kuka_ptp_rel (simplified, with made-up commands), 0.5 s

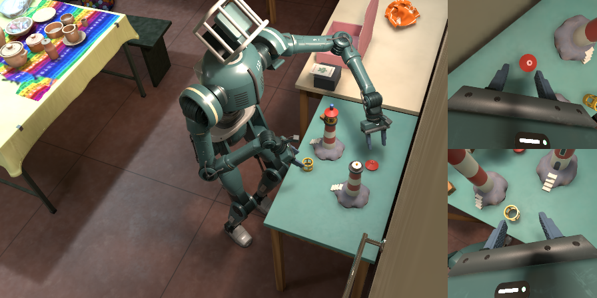R joints 5 11 -38 127 -162 87 -6, 356 7 141, 37 47 -80, 80 -60 2, 67. L joints 73 53 -94 84 -97 47 -2, 566 285 114, 35 -24 -91, -55 -83 0, 54. Torso joints 444. Base. Camera 1083 -965 1713, -50 40 -77, 73 67 -13

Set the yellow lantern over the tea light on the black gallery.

R: PTP_REL {A1 14.97, A2 -0.88, A3 -20.63, A4 -15.61, A5 -0.39, A6 0.24, A7 24.55}
L: PTP_REL {A1 0.10, A2 0.09, A3 0.01, A4 0.13, A5 0.01, A6 0.09, A7 0.04}
SET_torso({t1 -0.9})
